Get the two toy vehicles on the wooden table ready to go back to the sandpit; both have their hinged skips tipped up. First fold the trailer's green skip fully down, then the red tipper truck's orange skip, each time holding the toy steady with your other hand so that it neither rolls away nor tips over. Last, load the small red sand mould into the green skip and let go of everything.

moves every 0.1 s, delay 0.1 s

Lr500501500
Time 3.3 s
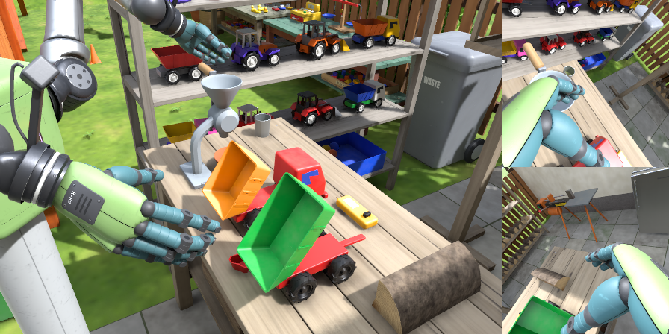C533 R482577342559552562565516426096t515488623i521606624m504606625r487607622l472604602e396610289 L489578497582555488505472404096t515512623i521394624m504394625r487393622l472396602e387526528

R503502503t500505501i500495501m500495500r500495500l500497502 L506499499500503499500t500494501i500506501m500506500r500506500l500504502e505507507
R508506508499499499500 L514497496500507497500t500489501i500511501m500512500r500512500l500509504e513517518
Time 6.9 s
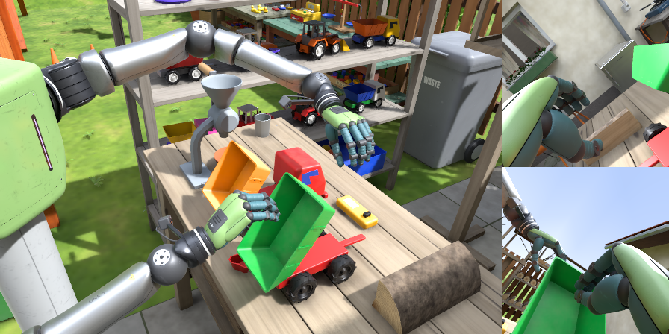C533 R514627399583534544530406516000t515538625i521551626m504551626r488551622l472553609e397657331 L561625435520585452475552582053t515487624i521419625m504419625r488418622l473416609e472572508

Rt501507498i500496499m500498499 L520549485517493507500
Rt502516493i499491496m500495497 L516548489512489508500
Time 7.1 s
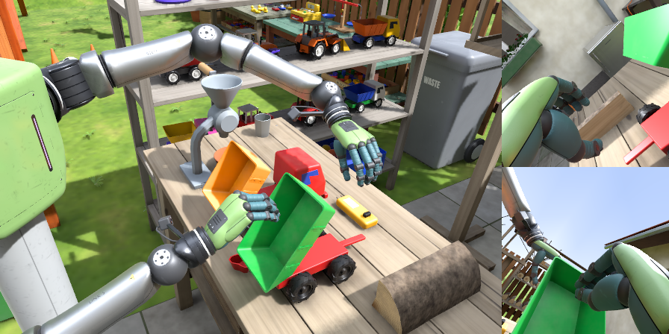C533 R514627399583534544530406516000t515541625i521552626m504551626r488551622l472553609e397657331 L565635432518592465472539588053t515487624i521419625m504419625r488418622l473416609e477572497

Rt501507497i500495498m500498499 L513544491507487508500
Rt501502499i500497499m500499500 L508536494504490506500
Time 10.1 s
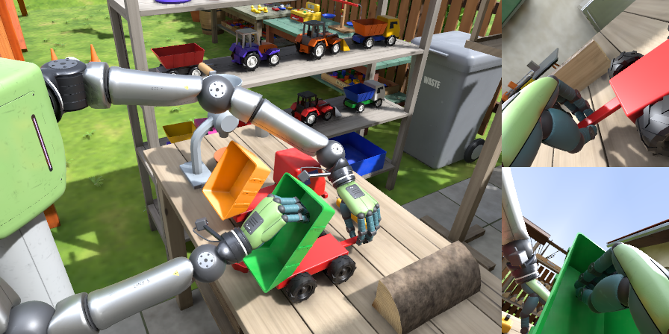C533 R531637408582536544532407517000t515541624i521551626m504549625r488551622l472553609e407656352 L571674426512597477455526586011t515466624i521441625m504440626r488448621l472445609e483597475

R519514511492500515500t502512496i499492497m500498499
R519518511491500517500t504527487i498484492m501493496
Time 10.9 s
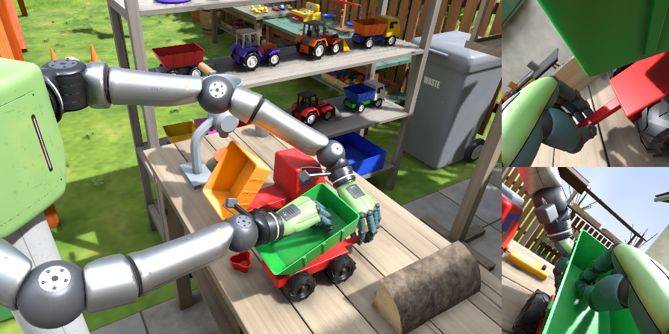C533 R544653416556577530568436536000t516547622i521552626m508549625r488551622l472553609e434615342 L571673427513597477455526586011t515467624i520441626m502440626r488448621l472446609e483597475

R507522501493500512500t505535477
R505519500495501509500
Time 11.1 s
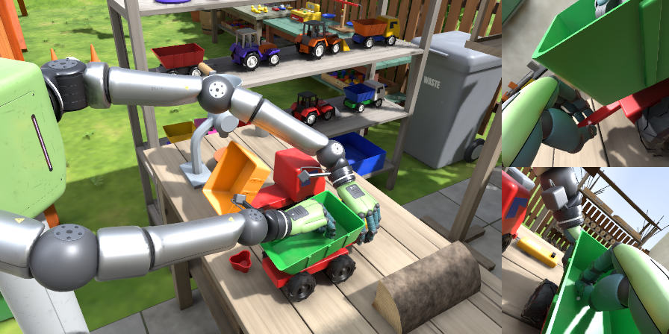C533 R546658417547585525574447540000t516548621i522552626m508550625r488551622l472553609e439604349 L571673426512597477455526586011t515467624i520441626m502440626r488448621l472446609e483597475

R503516500t505532479i497476488m497490495 Lt505460478i499526487m503517491r500501500
R501513500499500502500t503524485i498481491m496493496
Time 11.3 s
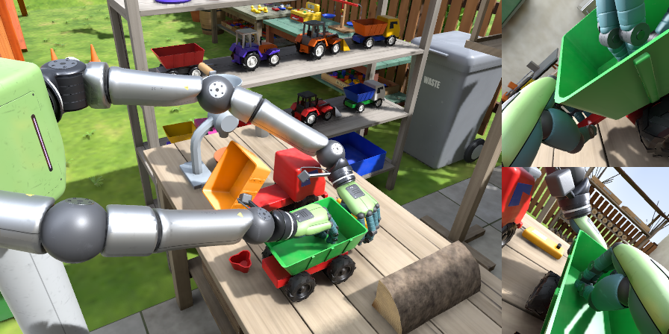C533 R547661416542588522578453541000t516548621i522552626m508550625r488551622l472553609e440599357 L571673426512597477455526586011t515467624i520441626m502440626r488448621l472446609e483597475

R499512499t502517490i499486494m497495498
R499511499t502508495i501490497m500498501
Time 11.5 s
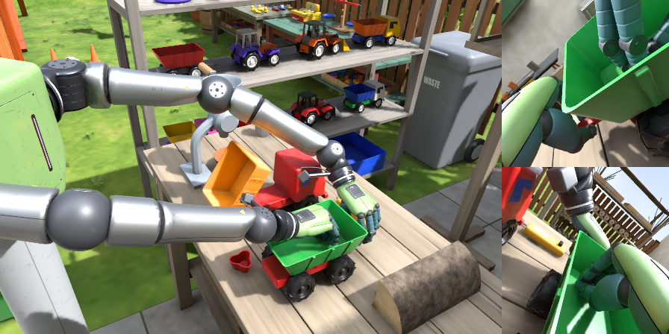C533 R547662417541589521578454542000t514549621i520552626m504549624r488551622l472553609e441599360 L571673426512597477455526586011t515466624i522441626m506440626r488449621l472446609e483598475

R498507499t504518489i499484493m501495499
R497502500t506529480i495480489m502490496
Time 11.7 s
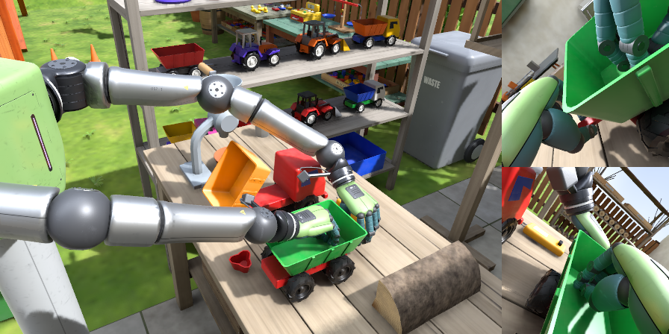C533 R548662416541589521578454542000t514550620i525549625m503550624r488551622l472553609e441599360 L571673426512597477455526585011t516467624i522441626m507440626r488449621l472446609e483597475

R497498500i494484491
R497495501t505519487i496488493
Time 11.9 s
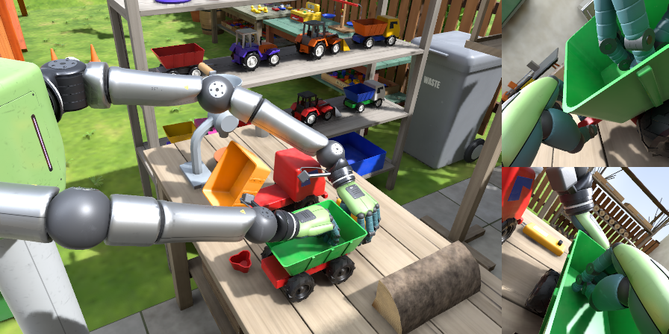C533 R548662416541589521578454542000t514559615i523543622m503547624r488551622l472553609e441598359 L571674426512597477455526585011t516467624i522441626m507440626r488449621l472446609e483597475

R498495501t507515490i498486492
R499498500t507515490m502493496
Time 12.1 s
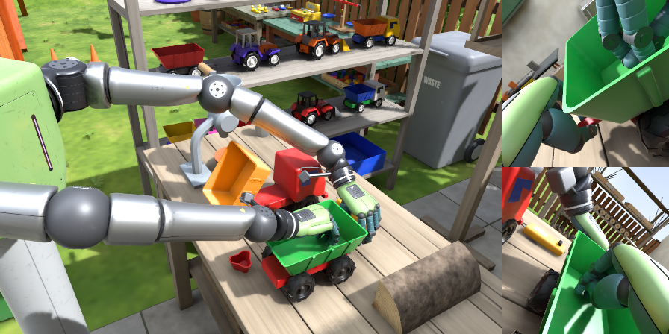C533 R547661416541589521578454542000t512562613i520543622m503546623r488551622l472553609e441596359 L571673426512597477455526585011t516466624i522441626m507440626r488449621l472446609e483597475

Rt506514492i499487492m502494496
Rt505507497i500491494m501496498
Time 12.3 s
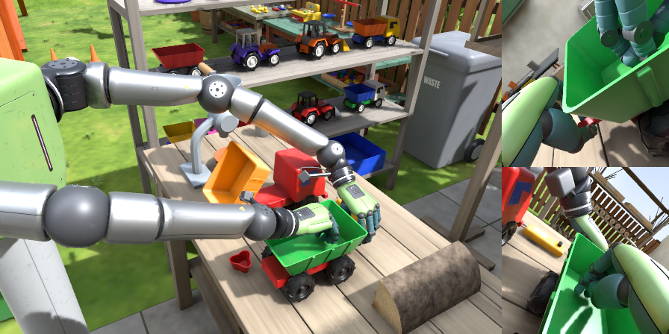C533 R547660416540589521579454542000t512562613i520542622m503546623r488551622l472553609e441596358 L571673426512597477455526585011t516466624i522441626m507440626r488449621l472446609e483597475

R500499500t503501502i501495497m501498499 Lt504466484i498521490m498515492
R499493500t502493506i503499499m501500500 Lt501486496i499508497m499506498
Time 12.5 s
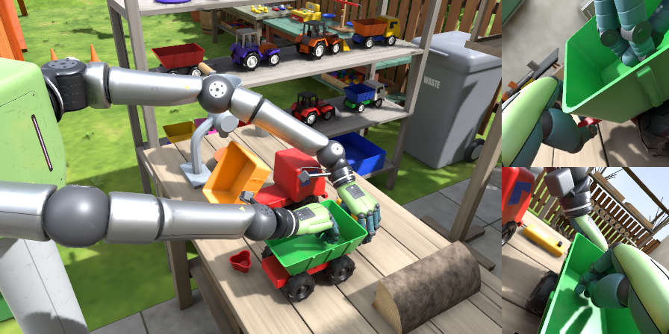C533 R547660416540589521579454542000t512563614i520543621m503547623r488551622l472553609e441596358 L571673426512597477455526585011t516466624i522441626m507440626r488449621l472446609e483597475

R497485499t500486509i502504501m501502501 Lt500501500i499500500m501500500r500499500
R496477497t498481509i501508501m500504501e500482485 Li499499500m501499500r500498500l500498500
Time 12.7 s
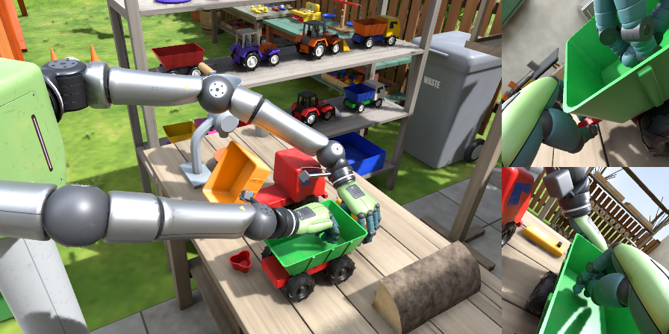C533 R547659416540589521579454542000t514562616i523542621m503547624r488551622l472553609e441595358 L571673426512597477455526585012t516467624i524441626m506440626r488449621l472446609e483597475

R495471497t498482508e499479483 Lt500501500i500498500m501498500r500497500l500497500
R494468497e498478483 Lt500501499m500498499r500497500l500497500
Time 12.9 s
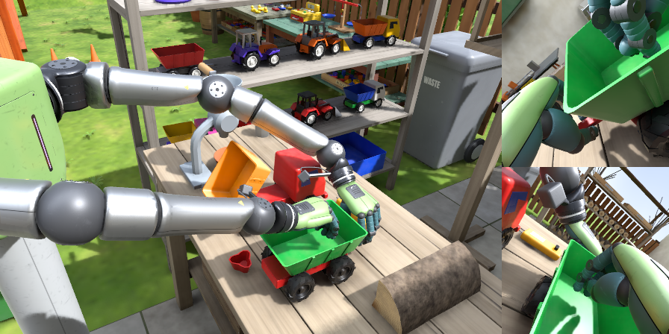C533 R546654416540589521579454542000t514560618i523546622m503548624r488551622l472553609e441591355 L571673426512597477455526585015t516469624i522440626m507439626r488448621l472446609e483597475

R493468498t497484506i501503501e497480482 Lt499504499i499495499m500495499r500494500l500494500
R487471500498497497500e495492473 Lt499509500i499491500m499491500r500488500l500488500
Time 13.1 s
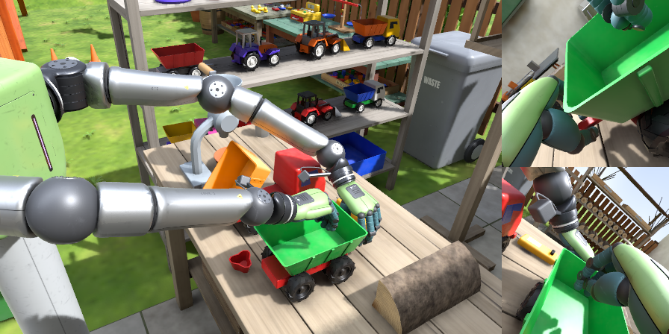C533 R545648415540589521579455542000t514559620i523547621m503548624r488551622l472553609e441586351 L571673426512597477455526585017t516470624i522438626m507438626r488446621l472443609e483597475

R480476501496494494500t497483506i502504502e493505465 L500499500t499512501i499486500m498487500r500483501l500482500
R475481502495492491500t496483506m500502501e491513463 L499488501t500515501i500484500m498484500r500482501l501483501
